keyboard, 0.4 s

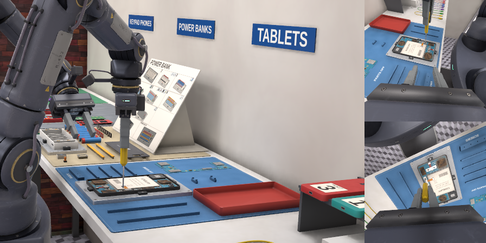R -124 312 1402, 0 100 0, -12 0 99, 15. L -248 329 1574, 44 63 -64, -82 0 -57, 40. Base. Camera 1301, 1 18 98, 100 -4 0

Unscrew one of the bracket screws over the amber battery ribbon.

R> f2 s1 e19 x15
